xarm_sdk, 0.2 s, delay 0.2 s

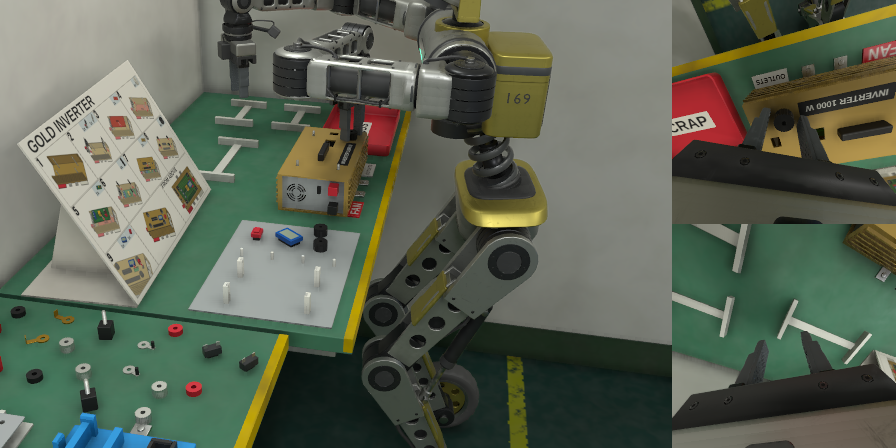R 511 -252 136, 0 0 -100, -48 87 0, 47. L 242 -120 93, 0 0 -100, 56 83 0, 38. Base. Camera 226 1440 710, 2 -88 -48, -100 -4 3
right.set_servo_cartesian([511.2, -251.8, 136.4, 179.8, 0.2, -151.0])
right.set_gripper_position(360)
left.set_servo_cartesian([242.3, -119.9, 92.9, 179.9, 0.1, 146.2])
left.set_gripper_position(297)
base.move(0.0, 0.0, 0.0)

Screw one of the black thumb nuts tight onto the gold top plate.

right.set_servo_cartesian([511.2, -251.6, 136.3, 179.8, 0.2, -151.0])
left.set_servo_cartesian([242.2, -119.7, 92.9, 180.1, 0.0, 197.9])
base.move(-0.2, 0.0, 0.0)
